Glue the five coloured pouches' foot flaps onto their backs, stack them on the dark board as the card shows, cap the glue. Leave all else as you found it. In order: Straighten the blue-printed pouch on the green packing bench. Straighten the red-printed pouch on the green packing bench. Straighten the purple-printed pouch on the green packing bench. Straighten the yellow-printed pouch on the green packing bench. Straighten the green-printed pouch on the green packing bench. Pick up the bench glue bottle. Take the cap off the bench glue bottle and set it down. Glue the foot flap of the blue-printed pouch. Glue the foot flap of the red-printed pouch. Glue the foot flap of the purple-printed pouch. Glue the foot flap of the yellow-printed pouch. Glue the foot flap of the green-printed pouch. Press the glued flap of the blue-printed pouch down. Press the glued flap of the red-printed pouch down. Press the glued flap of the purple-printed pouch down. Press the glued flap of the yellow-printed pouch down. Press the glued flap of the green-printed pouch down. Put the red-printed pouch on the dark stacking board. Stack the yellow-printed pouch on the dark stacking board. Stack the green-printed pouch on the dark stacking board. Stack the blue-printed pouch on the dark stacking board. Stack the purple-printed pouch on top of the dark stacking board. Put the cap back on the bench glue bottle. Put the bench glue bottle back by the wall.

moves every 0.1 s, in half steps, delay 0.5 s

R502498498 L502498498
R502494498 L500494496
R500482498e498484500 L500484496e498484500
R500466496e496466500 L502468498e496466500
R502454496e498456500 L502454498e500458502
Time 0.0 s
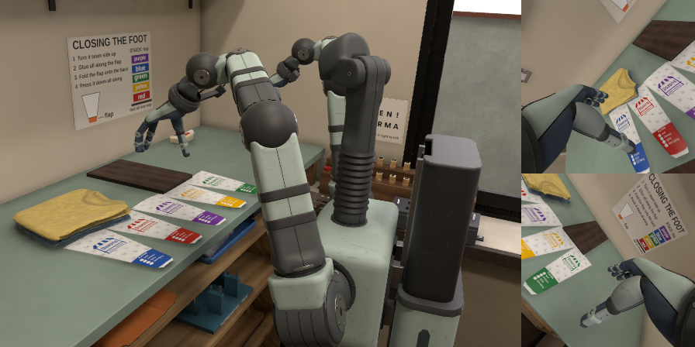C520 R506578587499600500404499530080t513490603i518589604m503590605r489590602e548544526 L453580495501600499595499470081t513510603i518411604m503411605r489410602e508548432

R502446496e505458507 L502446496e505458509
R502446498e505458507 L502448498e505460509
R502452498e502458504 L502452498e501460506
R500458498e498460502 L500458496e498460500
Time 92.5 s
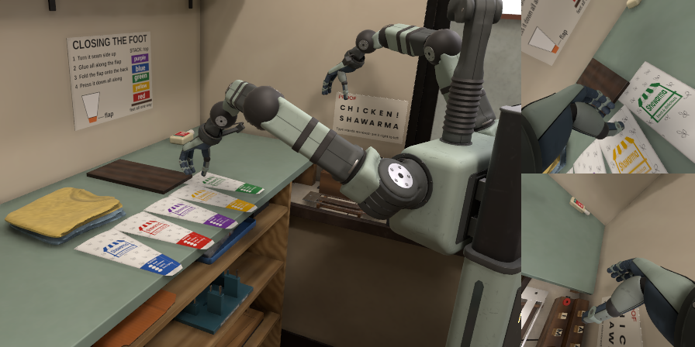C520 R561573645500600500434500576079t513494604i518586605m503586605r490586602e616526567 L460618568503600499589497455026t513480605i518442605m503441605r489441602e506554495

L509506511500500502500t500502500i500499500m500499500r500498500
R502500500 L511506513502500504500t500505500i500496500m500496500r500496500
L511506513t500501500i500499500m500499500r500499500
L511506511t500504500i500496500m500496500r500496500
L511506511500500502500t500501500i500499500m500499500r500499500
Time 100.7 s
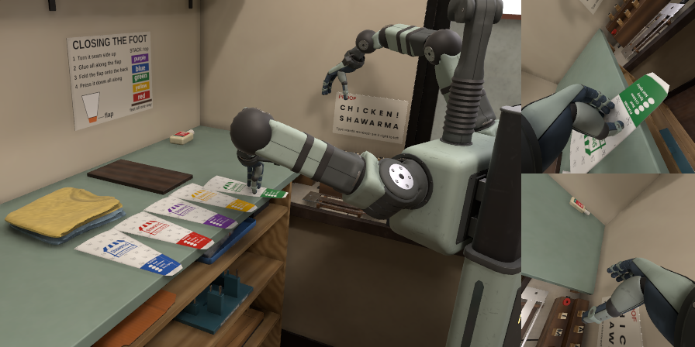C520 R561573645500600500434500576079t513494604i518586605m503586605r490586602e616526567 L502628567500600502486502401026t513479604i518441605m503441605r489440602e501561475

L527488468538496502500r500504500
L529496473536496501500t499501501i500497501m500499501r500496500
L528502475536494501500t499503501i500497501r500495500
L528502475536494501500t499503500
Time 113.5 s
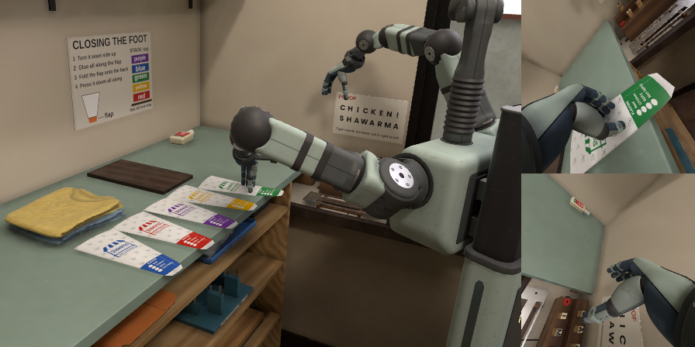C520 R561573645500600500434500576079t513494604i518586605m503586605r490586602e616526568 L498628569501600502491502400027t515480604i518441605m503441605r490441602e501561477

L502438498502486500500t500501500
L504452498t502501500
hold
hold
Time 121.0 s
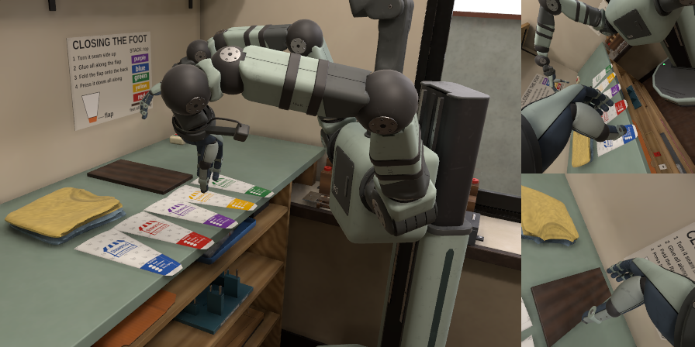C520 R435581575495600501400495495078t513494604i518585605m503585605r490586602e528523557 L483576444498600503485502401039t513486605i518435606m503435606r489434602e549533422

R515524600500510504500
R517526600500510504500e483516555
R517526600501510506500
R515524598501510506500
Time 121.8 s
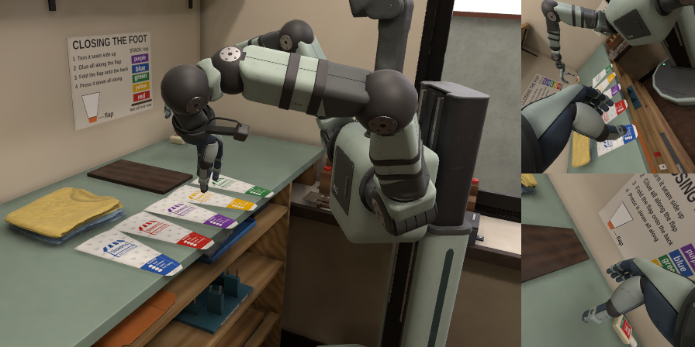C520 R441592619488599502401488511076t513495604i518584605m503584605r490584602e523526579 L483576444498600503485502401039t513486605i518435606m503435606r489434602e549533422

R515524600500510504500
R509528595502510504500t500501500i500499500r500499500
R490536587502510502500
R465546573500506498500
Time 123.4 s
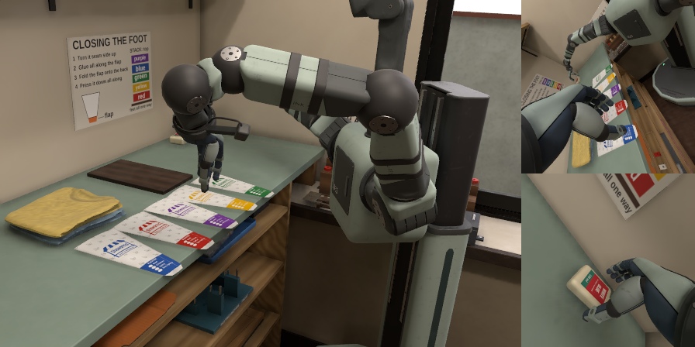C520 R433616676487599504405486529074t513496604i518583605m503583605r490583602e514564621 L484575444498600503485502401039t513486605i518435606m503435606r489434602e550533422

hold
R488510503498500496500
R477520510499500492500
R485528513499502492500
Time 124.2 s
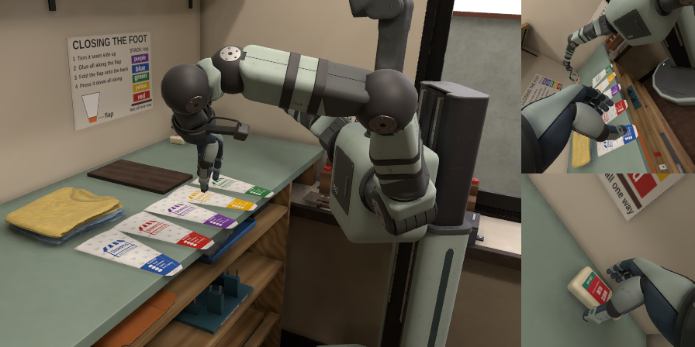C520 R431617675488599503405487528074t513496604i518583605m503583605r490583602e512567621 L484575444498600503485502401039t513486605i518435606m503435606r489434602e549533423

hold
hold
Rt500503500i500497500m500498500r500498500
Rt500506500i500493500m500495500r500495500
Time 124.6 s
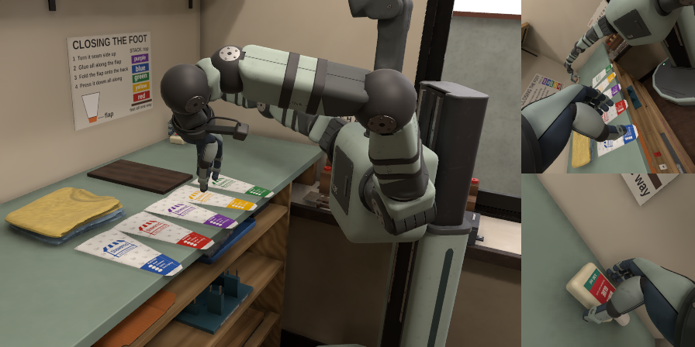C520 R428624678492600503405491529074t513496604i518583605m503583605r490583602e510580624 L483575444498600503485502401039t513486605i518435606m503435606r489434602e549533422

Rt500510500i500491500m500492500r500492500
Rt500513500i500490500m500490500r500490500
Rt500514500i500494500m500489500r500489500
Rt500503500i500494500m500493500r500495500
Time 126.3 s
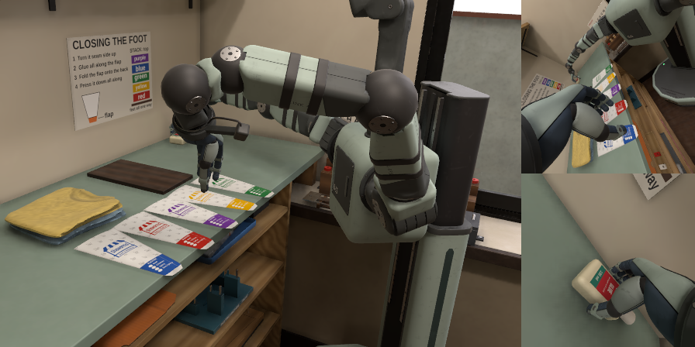C520 R429626677492600503405491529053t512505605i518571606m503572605r489572602e510580624 L483575444498600503485502401039t513486605i518435606m503435606r489434602e549533423

R524490456500538500500
R520498456500538498500
R520496454502538498500
R521494452502538500500
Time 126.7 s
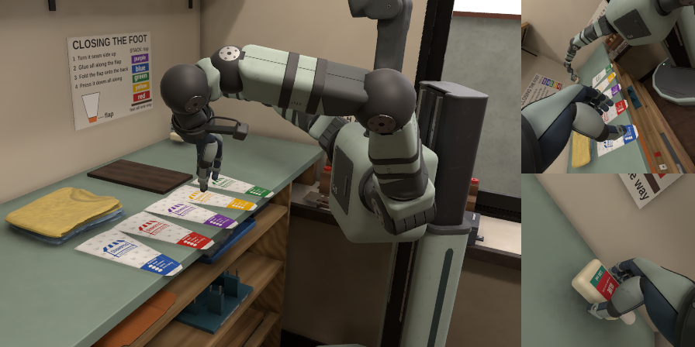C520 R430622674492600502407492535053t512505605i518571606m503572605r489572602e510566619 L483575444498600502486502401039t513486605i518435606m503435606r489434602e549533423

R519494452500536500500
R519496452500536500500
R519496452500538500500
R516496453500538498500
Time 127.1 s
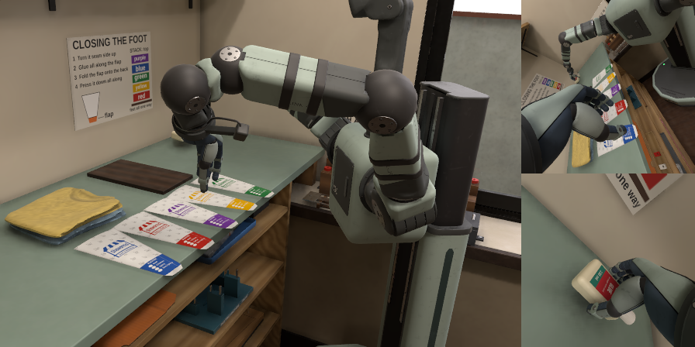C520 R435619665493600505420491559053t512505605i518571606m503572605r489572602e505550601 L483575444498600503485502401039t513486605i518435606m503435606r489434602e549533423

R516496453500538498500
R518496454500538500500
R518496454500538500500
R518494454500538500500
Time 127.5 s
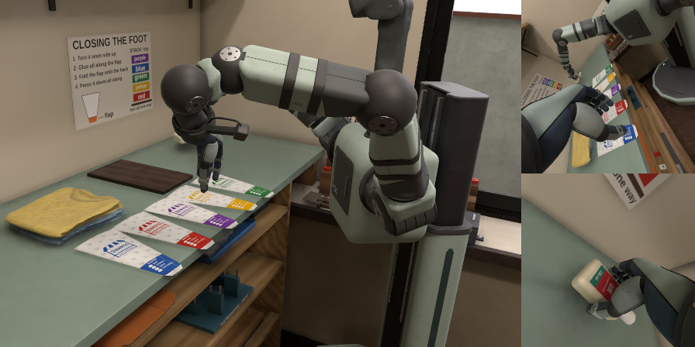C520 R439619655494600507440491579053t512505605i518571606m503572605r489572602e503544585 L483576444498600503485502401039t513486605i518435606m503435606r489434602e549533423

R518496454500536500500
R516498453500536500500t499516499m500496499r501498500
R516502455500536500500
R516522459500532500500
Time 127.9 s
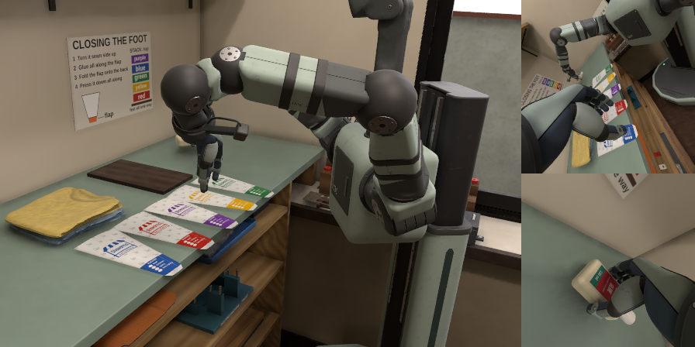C520 R442619645497600508465491593053t512505605i518571606m503572605r489572602e502543573 L483576444498600503485502401039t513486605i518435606m503435606r489434602e550533423

R513544469500526498500
R507538485500516498500
R504520496
R504508500
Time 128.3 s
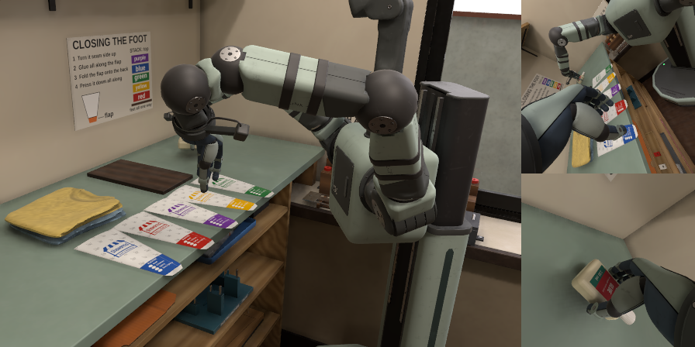C520 R446618635499600509492491599053t512505605i518571606m503572605r490572602e501543564 L483576444498600503485502401039t513486605i518435606m503435606r489434602e550533423

R504506500t501513500i500493500m500497500r500498500
R502504498t500505500i500497500m500499500r500499500
Rt500499500i500501500m500501500r500501500
R500504500
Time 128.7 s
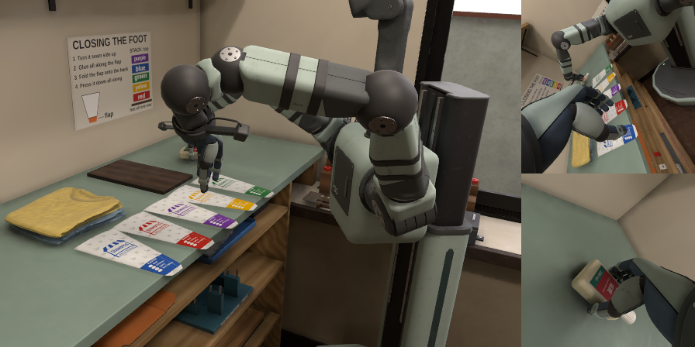C520 R448625628501600509511491599053t512505605i518571606m503572605r490572602e499548561 L483576444498600503485502401039t513486605i518435606m503435606r489434602e550533423

Rt500499500m500501500r500501500
Rt500498500i500501500m500501500r500501500
Rt500497500i500503500m500503500r500503500
Rt501492500i500507500m500506500r500506500
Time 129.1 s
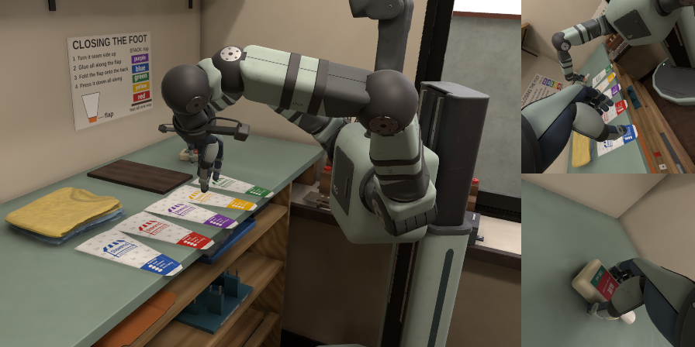C520 R449626628501600509512491599054t512505605i518572606m503572605r490573602e498548561 L484575444498600503485502401039t513486605i518435606m503435606r489434602e550533423

Rt501487500i500510500m500509500r500509500
Rt502485498m500509500r500509500
Rt502487497i500505500
hold
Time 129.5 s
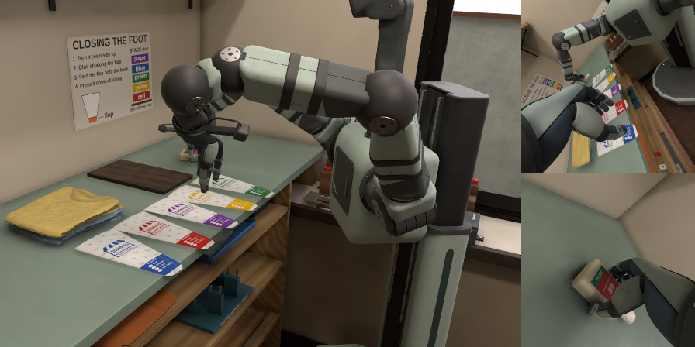C520 R448627628501600509512491599057t511504604i518574606m503574605r490574602e498548561 L483576444498600503485502401039t513486605i518435606m503435606r489434602e549533423

Rt501496498
Rt501499499
Rt501502500
Rt502504501
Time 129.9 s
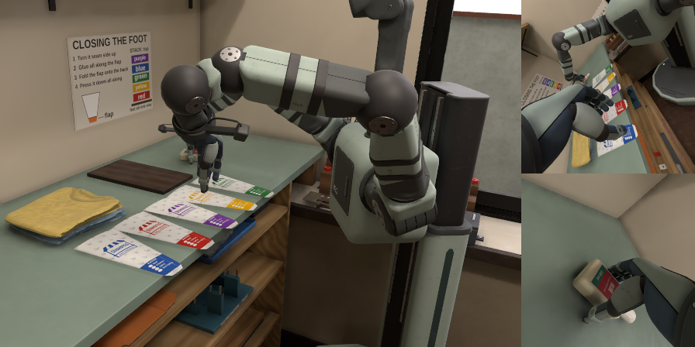C520 R448627628501600509512491599079t512492604i518584606m503584605r490584603e498548561 L483576444498600503485502401039t513486605i518435606m503435606r489434602e549533423

Rt502506502
Rt502507503
Rt502508503
Rt500508502
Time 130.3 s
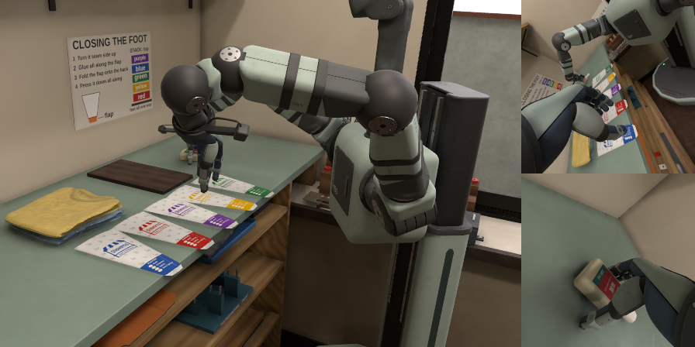C520 R448627628501600509511491599080t514488602i518585605m503585605r490586602e498548561 L483576444498600503485502401039t513486605i518435606m503435606r489434602e550533423

Rt499507501e501496516
Rt498505500e503492532
Rt498503500e502494538
Rt498502500e502496540
Re500500540
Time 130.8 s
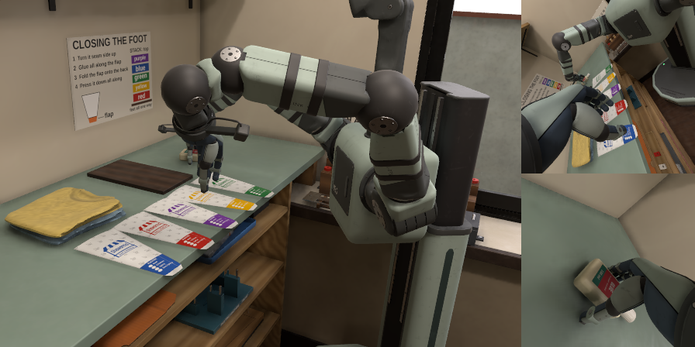C520 R448627628501600509511491599080t515492604i518585605m503585605r490586602e498548561 L483576444498600503485502401039t513486605i518435606m503435606r489434602e550533423

R504494500498500500500t498502500e504498539
R504462502490500501500t498502500e519480532
R502436504484490503500t499499501e534462525
R504452502488452501500t500497501
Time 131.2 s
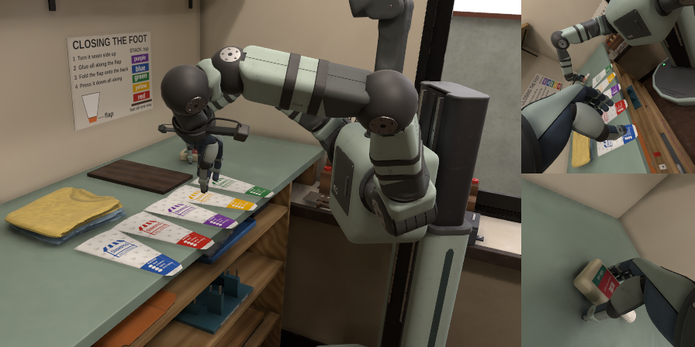C520 R448627628501600508511491599077t515496604i518585605m503585605r490586602e499546567 L483576444498600503485502401039t513486605i518435606m503435606r489434602e550533422

R504484500496416500500t500497500
R502496500498400500500
R502500500498396500500
R502502500498394500500t500499500
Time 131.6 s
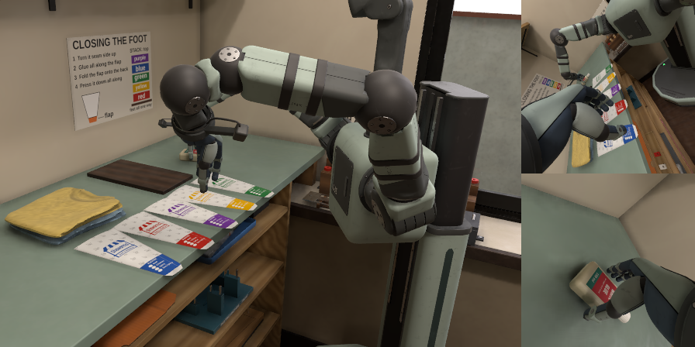C520 R448621628500600503510497599075t512497604i518585605m503585605r490586602e502543575 L483576444498600503485502401039t513486605i518435606m503435606r489434602e550533422

R502500500500394500500
R502500500500396500500
R500500500498396500500
R500498500498396500500
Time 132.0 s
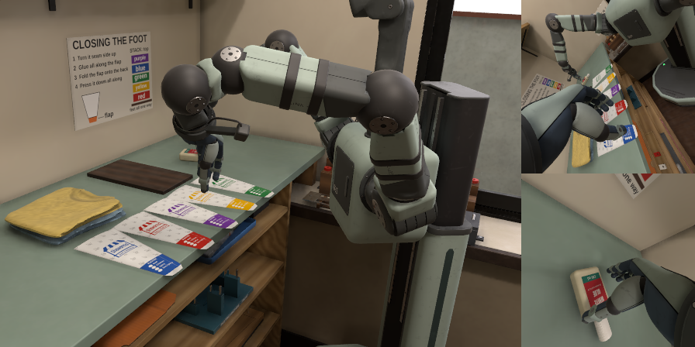C520 R448617628500600500451500587078t512494605i518585605m503585605r490586602e515532583 L484576444498600503485502401039t513486605i518435606m503435606r489434602e550533422

R502498500498394500500
R502500500498394500500
R502500500498394500500
R502498500498396500500
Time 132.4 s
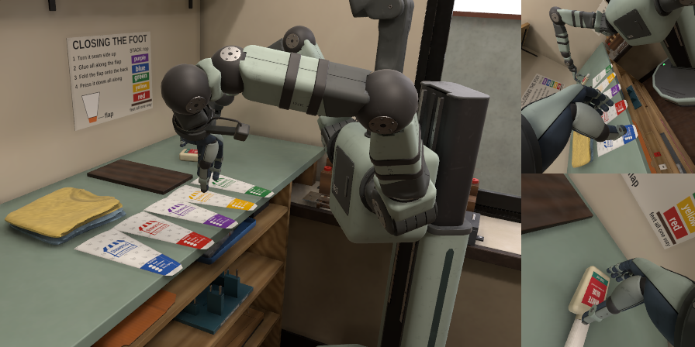C520 R448618628500600500404500527079t512493604i518585605m503585605r490586602e527530599 L484575444498600503485502401039t513486605i518435606m503435606r489434602e549533423

R502498498498398500500
R504500500500402500500
R504500502500410500500e447594511
R506498503498442500500
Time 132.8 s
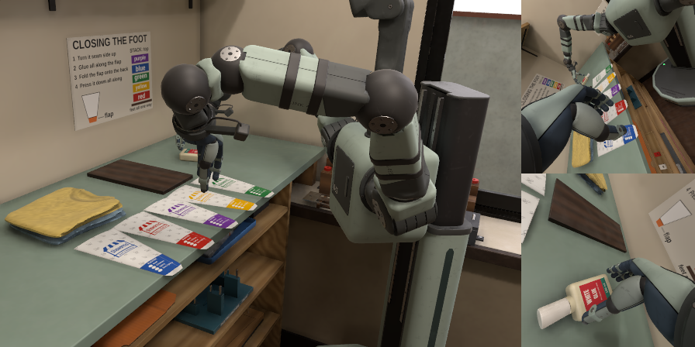C520 R448618628500600500413500450079t512493604i518585605m503585605r490586602e528540613 L483575444498600503485502401039t513486605i518435606m503435606r489434602e549533423

R506494497498478500500
hold
hold
hold
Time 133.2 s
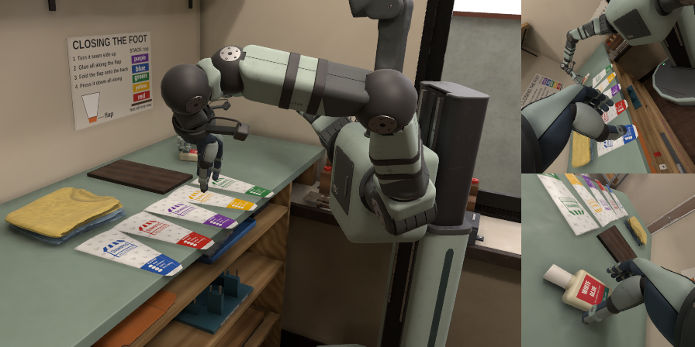C520 R448618628500600501471501404079t512493604i518585605m503585605r490586602e518560622 L483575444498600503486502401039t513486605i518435606m503435606r489434602e549533422

hold
hold
R504496496
hold
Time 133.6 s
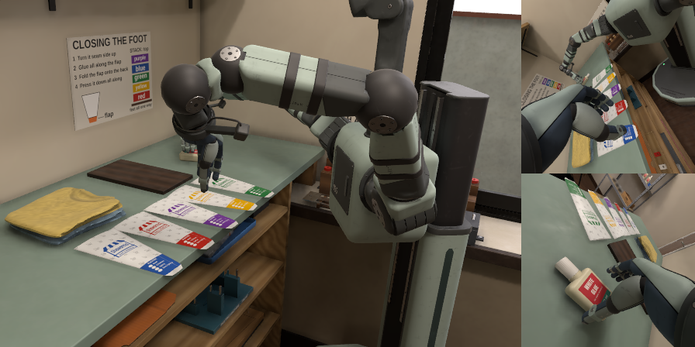C520 R448618629500600500489500401079t512493604i518585605m503585605r490586602e514567622 L484575444498600503485502401039t513486605i518435606m503435606r489434602e550533422

hold
hold
R500516496
R500534496
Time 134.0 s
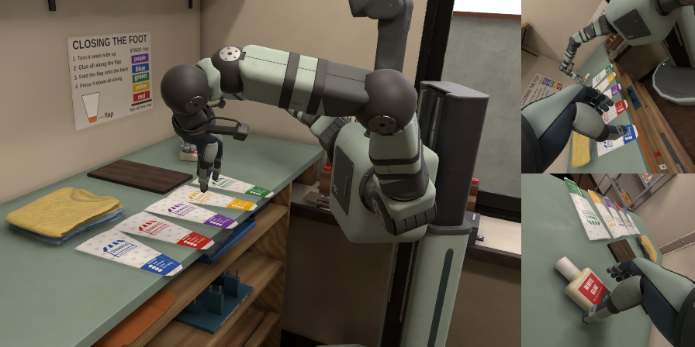C520 R448618628500600500488500401079t512493604i518585605m503585605r490586602e514567622 L483576444498600503485502401039t513486605i518435606m503435606r489434602e549533422

R500542496
R500538496
R502522496
hold
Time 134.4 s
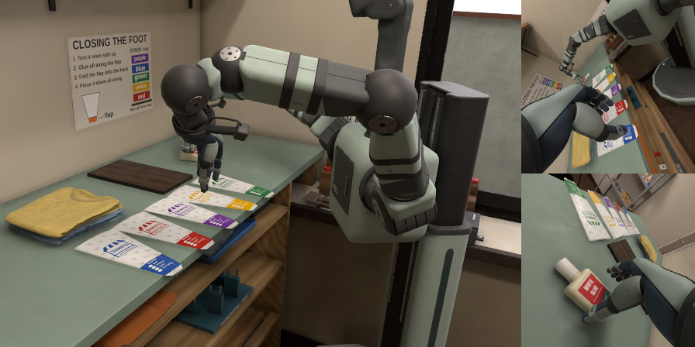C520 R448618628500600500488500401079t512493604i518585605m503585605r490586602e514567622 L483575444498600503485502401039t513486605i518435606m503435606r489434602e549533422

hold
Rt500502500m500498500r500499500
R502498498t500505500i500496500m500495500r500496500
Rt500508500i500493500m500492500r500492500
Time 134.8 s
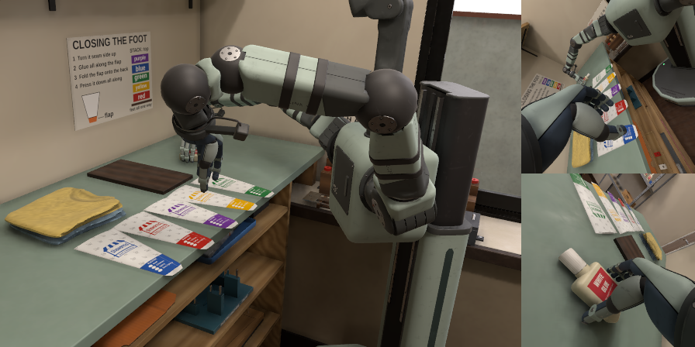C520 R448627628500600500488500401079t512493604i518585605m503585605r490586602e512570622 L483576444498600503485502401039t513486605i518435606m503435606r489434602e549533422

Rt500510500i500491500m500490500r500490500
Rt500510500i500490500m500489500r500489500
Rt500501500i500490500m500489500r500489500
Rt500496500i500490500m500495500r499496500
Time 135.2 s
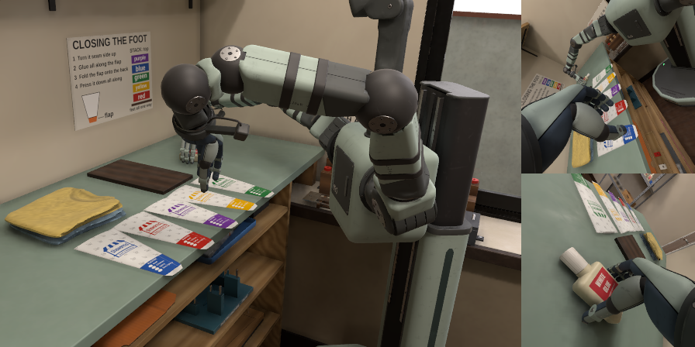C520 R448627628500600500488500401077t512495605i518585606m503584605r490585602e512570622 L483575444498600503485502401039t513486605i518435606m503435606r489434602e549533422

Rt500506500i500502500m500501500r500501500
Rt500515500i500503500m500502500r500499500
Rt501522499i500501500m500499499
Rt500515499i500496500m500495499r500498500
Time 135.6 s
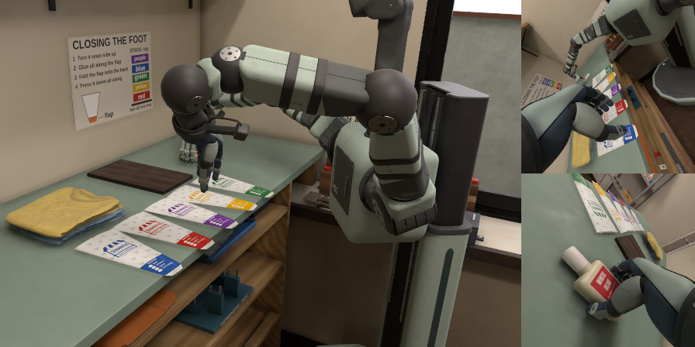C520 R448627628500600500488500401056t513505605i518573606m503573605r490573602e512570622 L483575444498600503485502401039t513486605i518435606m503435606r489434602e549533422

Ri500493500m500493499
hold
Rt499513499
hold
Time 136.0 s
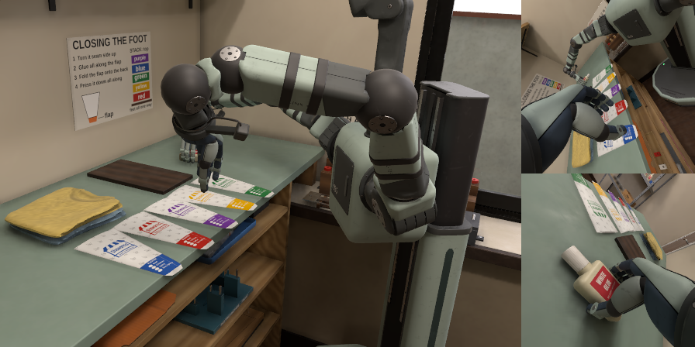C520 R448627628500600500488500401054t513506605i518573606m503573606r490572603e512570622 L483575444498600503485502401039t513486605i518435606m503435606r489434602e549533422

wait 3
R504496498
hold
hold
R502452498t498514499m501494499
R503408492498500498500e509464493
R507402465493506493500e517446490
R514428435487512489500e523446492
R518464415484516482500
R519490403480520480500
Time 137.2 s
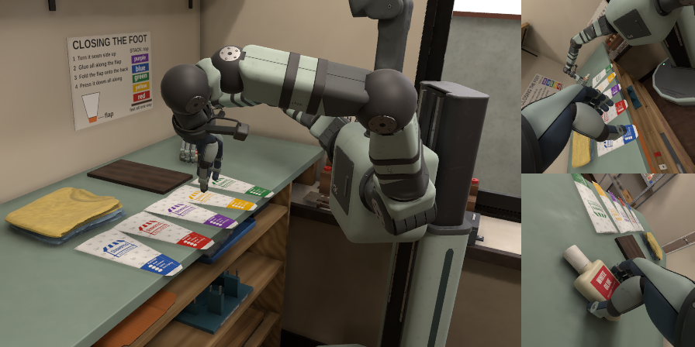C520 R448627628500600500488500401053t513507605i518573606m503573605r489573603e513570623 L483575444498600503485502401039t513486605i518435606m503435606r489434602e549533422

R522502398476522478500
R522502398476520478500
R522502396476520480500
R522504396476522480500
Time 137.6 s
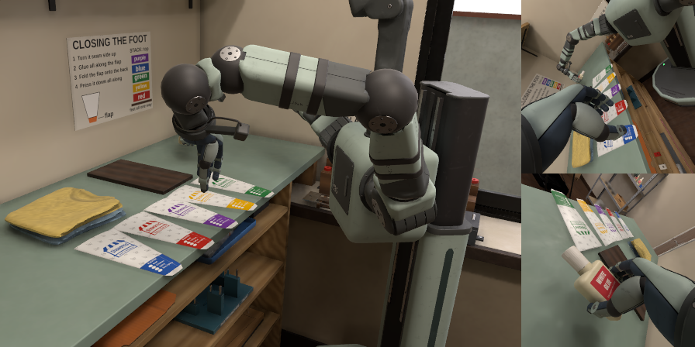C520 R449610621504600495484495401053t512507605i518573606m504573605r489573603e516560621 L483575444498600503485502401039t513486605i518435606m503435606r489434602e550533422

R522504396476522480500
R522504398476522480500e512526521
R522504398476522480500e508532521
R522504398476520478500e501532516
